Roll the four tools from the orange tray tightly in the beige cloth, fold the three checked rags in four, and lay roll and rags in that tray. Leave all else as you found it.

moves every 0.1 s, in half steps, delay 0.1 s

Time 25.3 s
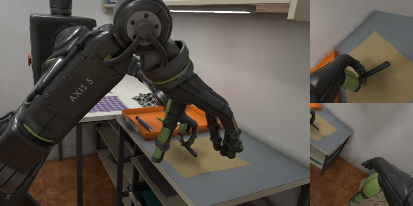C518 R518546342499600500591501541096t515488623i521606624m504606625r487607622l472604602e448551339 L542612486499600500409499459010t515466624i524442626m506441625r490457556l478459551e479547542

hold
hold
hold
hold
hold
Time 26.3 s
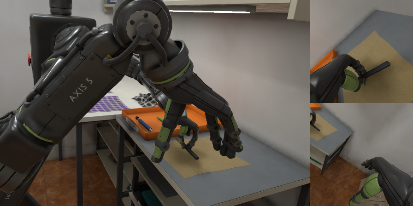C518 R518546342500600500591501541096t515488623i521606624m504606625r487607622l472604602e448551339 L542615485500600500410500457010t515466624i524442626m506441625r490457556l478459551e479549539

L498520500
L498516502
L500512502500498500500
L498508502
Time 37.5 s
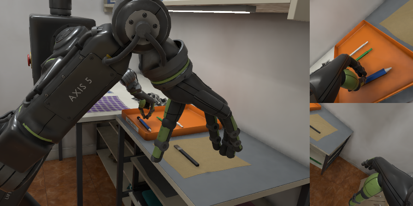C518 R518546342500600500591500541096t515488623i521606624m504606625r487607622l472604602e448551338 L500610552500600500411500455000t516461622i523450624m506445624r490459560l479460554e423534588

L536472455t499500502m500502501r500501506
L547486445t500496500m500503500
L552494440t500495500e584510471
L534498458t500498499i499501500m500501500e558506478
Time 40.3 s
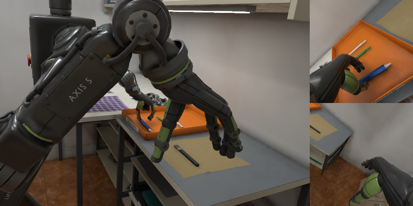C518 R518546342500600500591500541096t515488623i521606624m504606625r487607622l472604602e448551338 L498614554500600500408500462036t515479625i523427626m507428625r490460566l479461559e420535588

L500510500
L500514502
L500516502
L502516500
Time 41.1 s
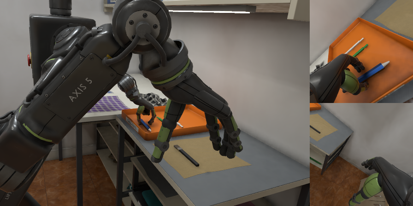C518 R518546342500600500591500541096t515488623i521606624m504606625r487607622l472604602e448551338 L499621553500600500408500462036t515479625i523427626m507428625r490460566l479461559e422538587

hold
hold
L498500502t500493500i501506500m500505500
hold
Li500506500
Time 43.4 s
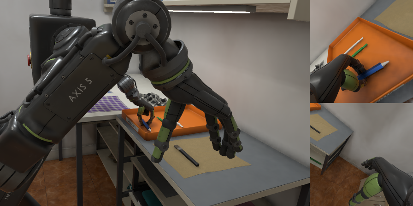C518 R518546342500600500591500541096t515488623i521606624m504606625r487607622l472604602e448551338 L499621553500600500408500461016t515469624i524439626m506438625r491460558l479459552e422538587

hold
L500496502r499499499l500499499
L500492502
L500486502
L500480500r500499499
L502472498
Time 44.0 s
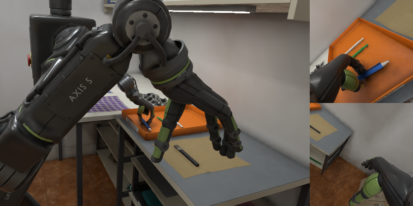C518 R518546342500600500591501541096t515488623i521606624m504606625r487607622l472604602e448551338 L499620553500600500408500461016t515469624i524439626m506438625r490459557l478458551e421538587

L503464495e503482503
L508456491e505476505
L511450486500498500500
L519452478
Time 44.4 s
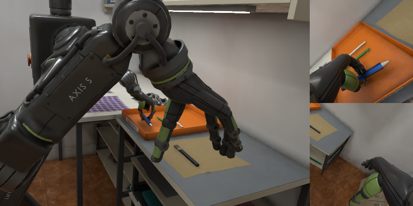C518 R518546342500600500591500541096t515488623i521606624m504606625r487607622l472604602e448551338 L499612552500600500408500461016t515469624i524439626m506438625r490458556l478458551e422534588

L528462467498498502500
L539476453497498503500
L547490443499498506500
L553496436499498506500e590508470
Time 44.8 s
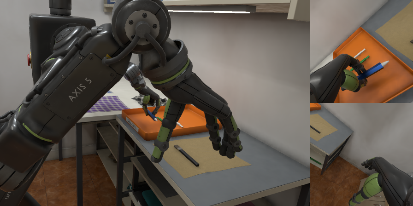C518 R518546342500600500591500541096t515488623i521606624m504606625r487607622l472604602e448551338 L507604543498600499408498460016t515469624i524439626m506438625r490458556l478458551e434534585

L555498436497498505500e588508464
L555498436497498505500e585506459
L553498436497500505500
L553498436497500505500
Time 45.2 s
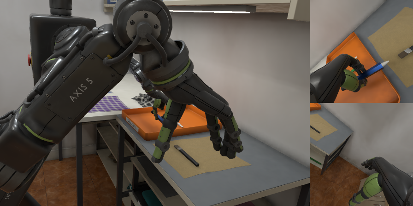C518 R518546342500600500591501541096t515488623i521606624m504606625r487607622l472604602e448551338 L517604531494600497409493459016t515469624i524439626m506438625r490458556l478458551e449535579

L551498435497498505500
L549500435497498505500
L548502437497498505500e562504442
L544506440497498505500
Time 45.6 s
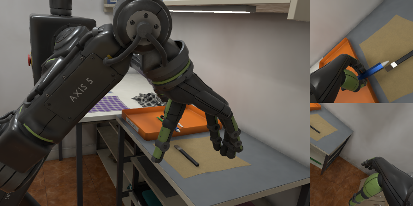C518 R518546342500600500591501541096t515488623i521606624m504606625r487607622l472604602e448551338 L528604516489599495410488458016t515469624i524439626m506438625r490458556l478458551e463538568

L539510443497500505500
L533516444497500505500
L532518446497500505500
L532518446497500505500
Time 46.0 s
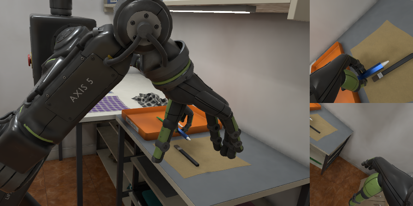C518 R518546342499600500591501541096t515488623i521606624m504606625r487607622l472604602e448551338 L538608502483598492411482458016t515469624i524439626m506438625r490458556l478458551e476541552

L530518445496500507500e532508437
L527516449497500505500
L526514455499500504500
L520510465499500504500
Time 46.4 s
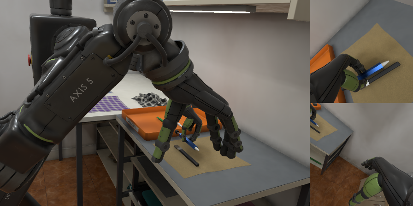C518 R518546342499600500591501541096t515488623i521606624m504606625r487607622l472604602e448551338 L545612490478597490412476458016t515469624i524439626m506438625r490458556l478458551e482543539

L511504478498500502500
L504502491
hold
Le499508496
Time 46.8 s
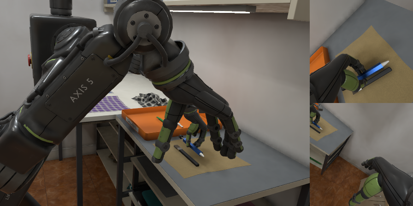C518 R518546342499600500591501541096t515488623i521606624m504606625r487607622l472604602e448551338 L547613486477597489413474459016t515469624i524439626m506438625r490458556l478458551e483544535

hold
hold
hold
hold
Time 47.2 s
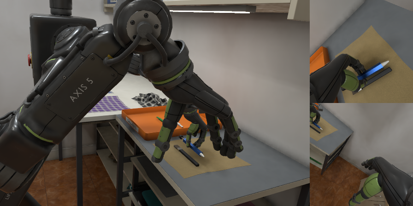C518 R518546342499600500591501541096t515488623i521606624m504606625r487607622l472604602e448551338 L547613486477597489413474459016t515469624i524439626m506438625r490458556l478458551e483545535

L498496502
L495496503
Lt501488497i499508498r500499500
hold
hold
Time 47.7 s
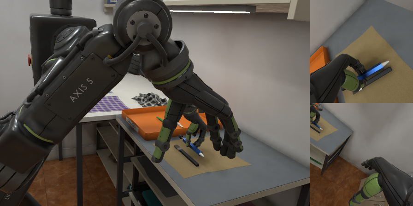C518 R518546342499600500591501541096t515488623i521606624m504606625r487607622l472604602e448551338 L547613486477597489413474459016t515469625i524439626m506438625r490457556l478458551e483545535

L498500500500498500500
L498506500
L498512500500498500500
L496518501500496500500e496520489
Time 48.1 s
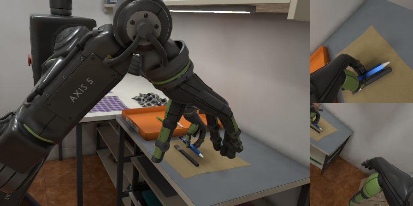C518 R518546342499600500591501541096t515488623i521606624m504606625r487607622l472604602e448551338 L547614486477597489413474458016t514469625i524440626m506438625r490457556l478458551e483545535

L496518501e494526489
L498516500500498500500e494522489
L498512500
L498508502
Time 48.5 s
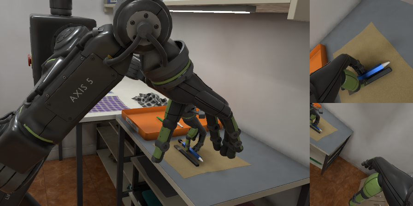C518 R518546342500600500591501541096t515488623i521606624m504606625r487607622l472604602e448551338 L547619486477597488414474456016t514469625i524440626m506438625r490457556l478458551e481550533

L498506502
hold
hold
L498498502
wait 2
Lt501493498i499503499m500503499
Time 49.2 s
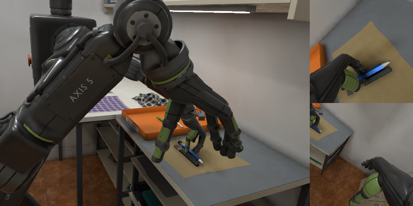C518 R518546342499600500591501541096t515488623i521606624m504606625r487607622l472604602e448551338 L547620486477597488414474456016t514469625i524440626m506438625r490457556l478458551e481551533

Lt501500500i500501500m500501500
Lt500502500i500498500m500498500
Lt500504500i500496500m500495500
Lt500506500i500491500m500492500r500501502l500501501
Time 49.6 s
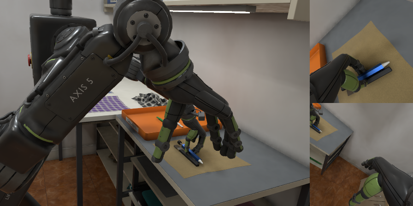C518 R518546342499600500591501541096t515488623i521606624m504606625r487607622l472604602e448551338 L547620486477597488414474456019t514471625i524438626m506437626r490457556l478458551e481551533

Lt500504500i500493500m500495500r500502504l501502505
Lr500501503l500501503
Li500500499r500501506l501502506
Lt501499500
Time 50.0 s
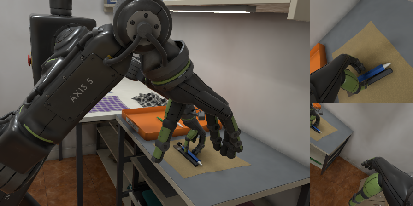C518 R518546342499600500591501541096t515488623i521606624m504606625r487607622l472604602e448551338 L547620486477597488414474456030t514475625i524431626m506431625r490459560l478459554e481551533

Lr500501505
Lr500500502l500500502
Lr500500502
Ll500500501
hold
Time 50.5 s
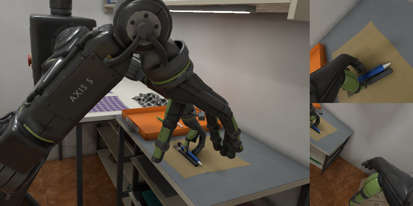C518 R518546342499600500591501541096t515488623i521606624m504606625r487607622l472604602e448551338 L547620486477597488414474456028t515475625i524432625m506431625r490459565l479461559e481551533

L498494502
L498490502500500498500
L496484501
L495478503501500496500
L495474505503500495500
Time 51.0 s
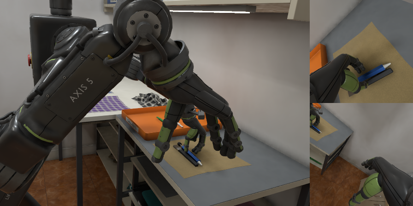C518 R518546342499600500591501541096t515488623i521606624m504606625r487607622l472604602e448551338 L547618486478597488414475456028t515475625i524432625m506431625r490459566l479461559e481550534

L495472503
L497474503501500496500
L497482503
L498490502500500498500
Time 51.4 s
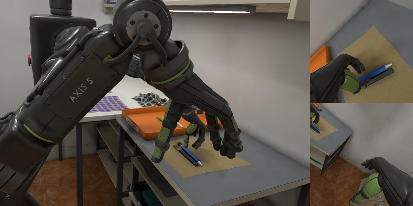C518 R518546342499600500591501541096t515488623i521606624m504606625r487607622l472604602e448551338 L547613487481598490413479455028t515475625i524432625m506431625r490459566l479461559e481548537

hold
hold
hold
L494492511t500501500i500499501
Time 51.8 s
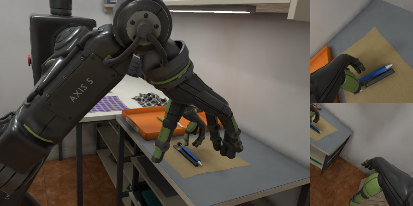C518 R518546342499600500591501541096t515488623i521606624m504606625r487607622l472604602e448551338 L547612487482598490413479455028t515475625i524432625m506431625r490459566l479461559e481548537

L489484524500500498500
L482474543503500497500i500499500
L477468558503500495500
L478468571503500495500e474478564
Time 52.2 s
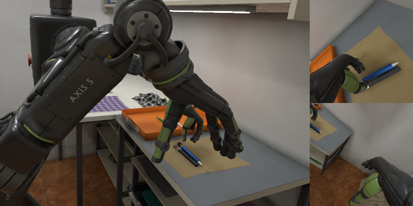C518 R518546342499600500591501541096t515488623i521606624m504606625r487607622l472604602e448551338 L544609493483598491413481455030t515475625i524431626m506431625r490459566l479461559e479547542

L481474580503500495500e470478565
L484482583503500495500e464484562
L488492585503500495500e461490557
L492496586503500495500e460490553
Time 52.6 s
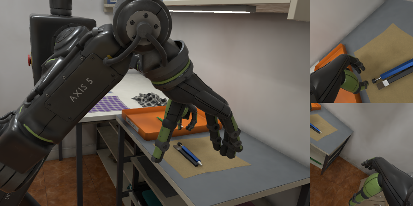C518 R518546342500600500591501541096t515488623i521606624m504606625r487607622l472604602e448551338 L541604512489599494412487455030t515475625i524430625m506431625r490459566l479461559e470542559

L493500589503500495500e459492548
L493498589501502494500e457492546
L493498589501502494500e456492544
L493498589503500495500e457492538
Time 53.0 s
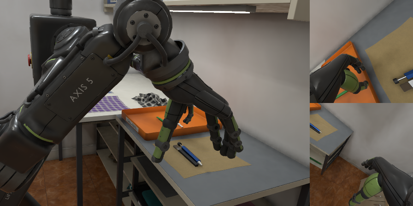C518 R518546342500600500591501541096t515488623i521606624m504606625r487607622l472604602e448551338 L540604531493600496411492455030t515475625i524430625m506431625r490459566l479461559e461540569

L493498589503500495500e458494534
L494498587503500495500e458492532
L492500586503500495500e459492530
L492500586503500495500e460494526
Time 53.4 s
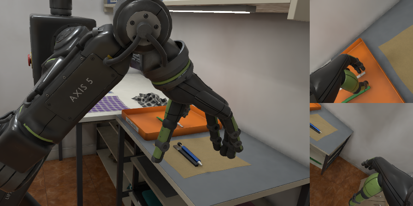C518 R518546342500600500591501541096t515488623i521606624m504606625r487607622l472604602e448551338 L539604550497600498411496455030t515475625i524430625m506431625r490459566l479461559e452539576

L492506582503500495500e465494521
L492514574501500494500
L493524562
L491530551
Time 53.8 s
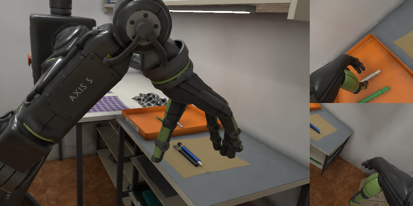C518 R518546342500600500591501541096t515488623i521606624m504606625r487607622l472604602e448551338 L538607566500600499411500455030t515475625i524430625m506431625r490459566l479461559e445539580

L493532541
L493526531
L494518519
L496506509
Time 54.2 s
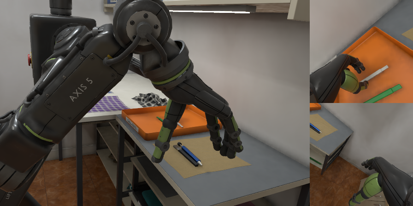C518 R518546342500600500591501541096t515488623i521606624m504606625r487607622l472604602e448551338 L537613573500600499411500455030t515475625i524430625m506431625r490459566l479461559e443541580

hold
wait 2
L500502502
L500506502
L498512502
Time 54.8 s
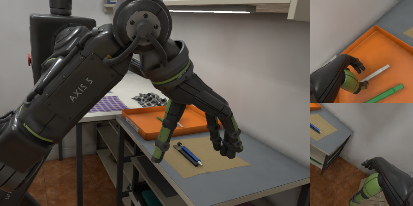C518 R518546342500600500591501541096t515488623i521606624m504606625r487607622l472604602e448551338 L537614573500600500411500455030t515475625i524430625m506431625r490459566l479461559e444541580

L498516502
L498518502
L500518502
L500518502
